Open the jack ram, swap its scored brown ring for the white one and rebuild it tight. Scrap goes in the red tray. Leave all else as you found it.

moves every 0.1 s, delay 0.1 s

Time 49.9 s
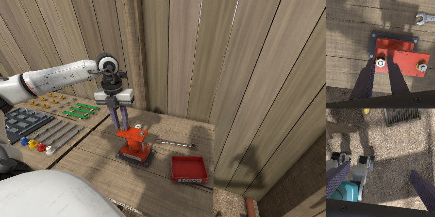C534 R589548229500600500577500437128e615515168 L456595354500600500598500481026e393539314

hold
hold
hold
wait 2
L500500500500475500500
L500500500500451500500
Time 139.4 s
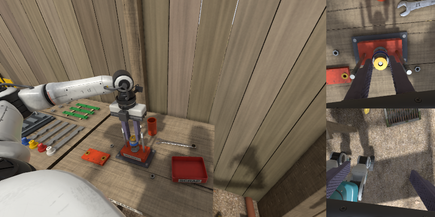C534 R589548229500600500577500437128e615515167 L467608351500600500588500453036e399545319

L500500500500533499500
L499500500501511500500
L500500500
hold
hold
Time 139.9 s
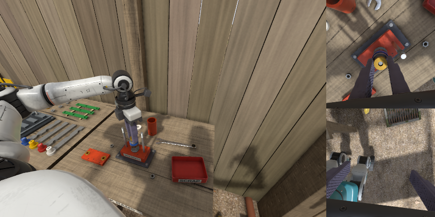C534 R589548229500600500577500437128e615515167 L467608351500600500563500422027e398545319

L500500500500476501500
L500500500500451501500
L500500500500443500500
L500500500500443500500
L500500500500442500500
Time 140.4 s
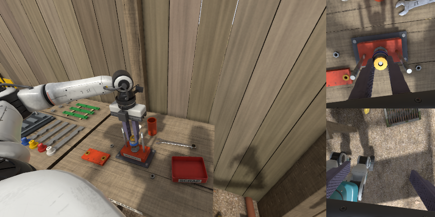C534 R589548229500600500577500437128e615515167 L467608351500600500600500503027e399545319

L500500500500442500500
L500500500500442500500
L500500500499442500500
L500500500499443500500
L500500500500443500500
